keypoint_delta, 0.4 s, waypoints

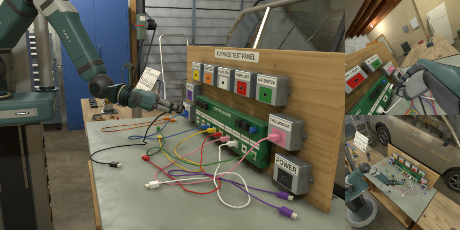R 12 192 861, 88 33 33, 34 1 -94, 6, tips 15 32 124, 16 59 125, 6 45 63. Base. Camera 395, 0 24 97, 100 0 0

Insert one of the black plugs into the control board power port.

R499499503502500494498500505t502518494i503482493m500500500 B448500500
